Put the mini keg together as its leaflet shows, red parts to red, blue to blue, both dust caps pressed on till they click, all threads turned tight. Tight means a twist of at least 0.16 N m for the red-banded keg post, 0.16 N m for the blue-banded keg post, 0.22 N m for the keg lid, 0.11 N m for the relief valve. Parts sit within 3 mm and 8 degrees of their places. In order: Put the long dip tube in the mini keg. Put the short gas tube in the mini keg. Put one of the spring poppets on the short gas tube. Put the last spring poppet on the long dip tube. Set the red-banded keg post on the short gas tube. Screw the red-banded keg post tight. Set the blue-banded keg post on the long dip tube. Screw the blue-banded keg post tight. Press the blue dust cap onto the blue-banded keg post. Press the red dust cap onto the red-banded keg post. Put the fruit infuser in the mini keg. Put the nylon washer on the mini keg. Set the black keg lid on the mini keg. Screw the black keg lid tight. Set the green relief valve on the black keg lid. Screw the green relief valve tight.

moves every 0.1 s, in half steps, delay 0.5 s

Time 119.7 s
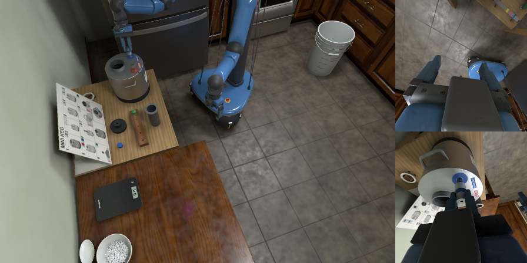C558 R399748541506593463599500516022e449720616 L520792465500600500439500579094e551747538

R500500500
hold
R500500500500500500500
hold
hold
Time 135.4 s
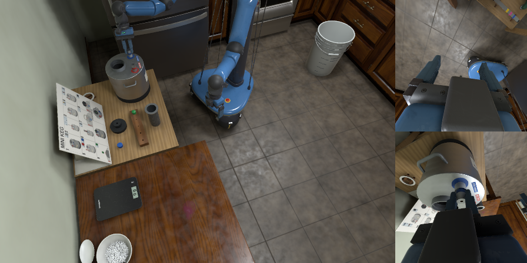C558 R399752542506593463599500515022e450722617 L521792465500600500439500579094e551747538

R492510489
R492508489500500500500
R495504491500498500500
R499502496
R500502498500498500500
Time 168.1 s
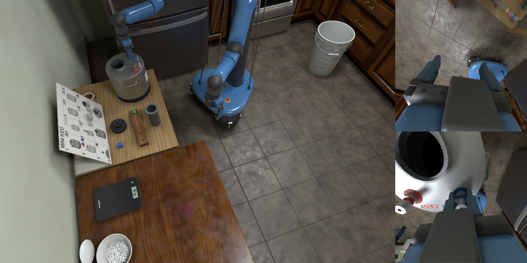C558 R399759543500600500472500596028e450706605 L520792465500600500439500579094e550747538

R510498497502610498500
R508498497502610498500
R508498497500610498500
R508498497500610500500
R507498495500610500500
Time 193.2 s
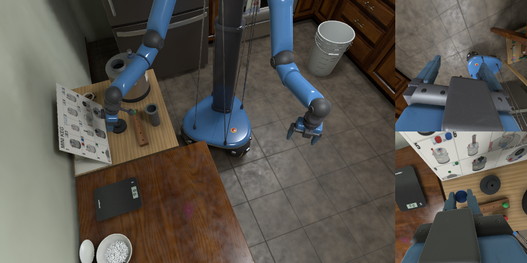C558 R388765421464593490474500597029e449694494 L612750392500600500404500529094e594704468

R511476580496482497500
R512470599496478497500
R514466611498478498500
R516466615498480500500 L500498502
R518466616498480500500
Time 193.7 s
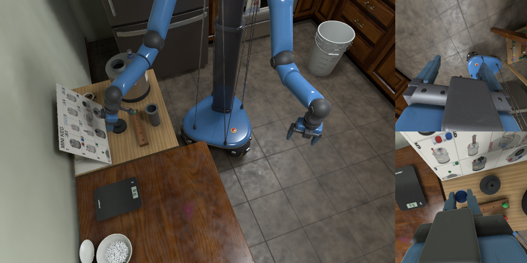C558 R388763424465593488471501596028e451701501 L612750391500600500404500529094e594704468

R518464614500480498500
R516464613502482498500
R516464615502484500500
R517466618502484500500
R515468617502482500500
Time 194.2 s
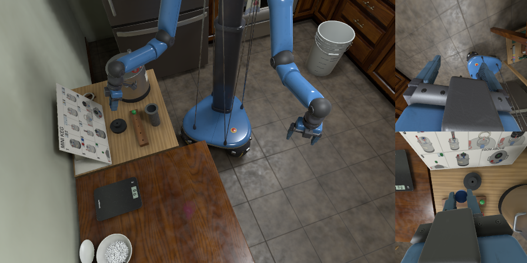C558 R392755452469593478453505588028e462715528 L612749392500600500404500529094e594704468

R513470617502482500500
R513474619502484500500
R511480621504482501500
R507486620504482503500
R503494622504482503500
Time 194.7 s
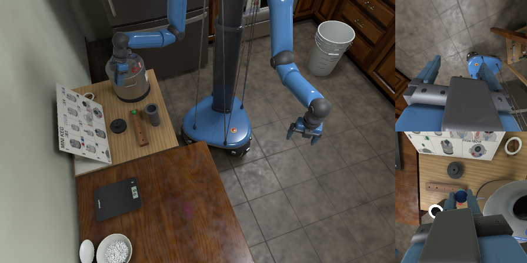C558 R396745484473593474439505579028e474718544 L612749392500600500404500529094e594704468

R503500620504480503500
R501506607502480502500
R499514589502484502500
R499520566504488503500
R497522546504492501500
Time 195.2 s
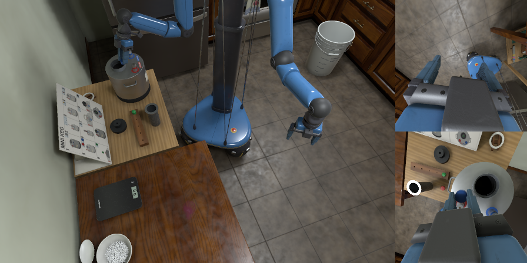C558 R399739516477593471426503567028e484719548 L612749392500600500404500529094e594704468

R499516522502496500500
hold
R500500502
hold
hold
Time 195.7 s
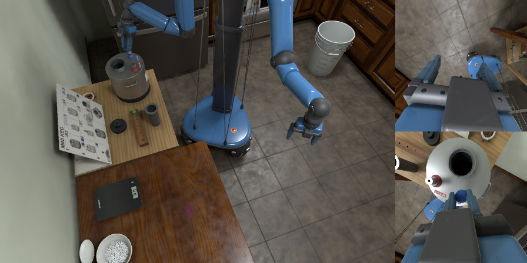C558 R399742540479593468417500555029e484719547 L612749392500600500404500529094e594704468

R501506504
R503512507500500498500
R503514505
R502516502
R502516500
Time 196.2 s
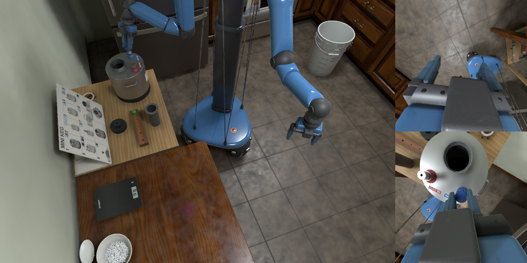C558 R398743542479593469416500555029e484719547 L612749392500600500404500529094e594704468

R500516500
R500516500
R500514502
R500514502
R500514500
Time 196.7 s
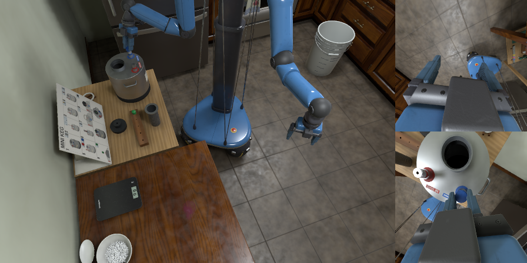C558 R399747543480593469416500555029e485718547 L612749392500600500404500529094e594704468

R500514500
hold
R498506500
R498500500
R498498502
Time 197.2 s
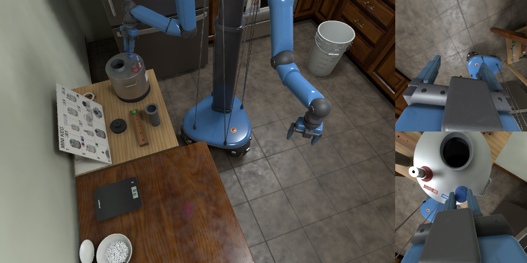C558 R399750543479593469416500555029e486718546 L613750392500600500404500529094e594704468

R498496502
hold
hold
hold
R500500500500500500500
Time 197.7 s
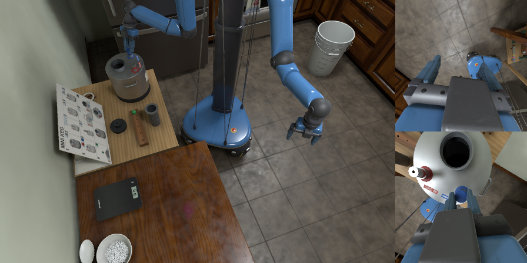C558 R399750543480593469416500555028e486718546 L612749392500600500404500529094e594704468

hold
hold
hold
R500500502500500500515
hold
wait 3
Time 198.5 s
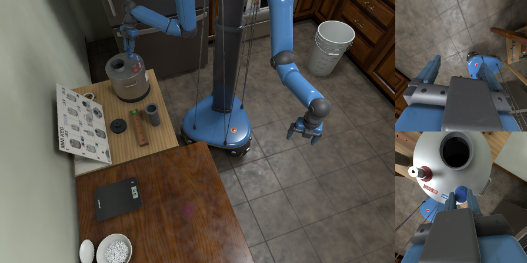C558 R399750543479593469416499555029e486718546 L612749392500600500404500529094e594704468

hold
R500490500
R500470498
R501454490502492502505
R508450471511472508500
R518458446520450515500
R526470421527428522500
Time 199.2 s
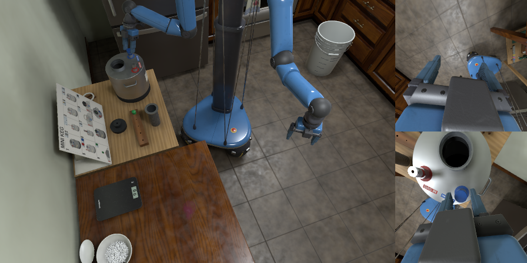C558 R399750543480593469416500555044e486718546 L612749392500600500404500529094e594704468

R533480408531414523500
R538488404531408521500
R540498405529408520500
R544510405526406518500
R545522410524404514500
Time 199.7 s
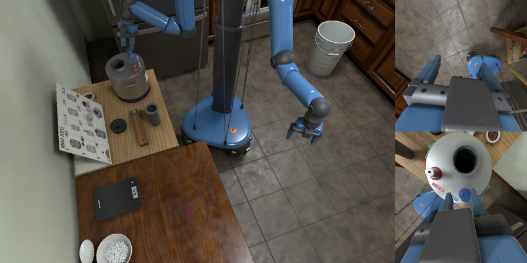C558 R402739534479594474405487529048e486718548 L612749392500600500404500529094e594704468

R542536415525404512500
R538550421523404511500
R530564430521404509500
R523578439519406509500
R516594446517406508500
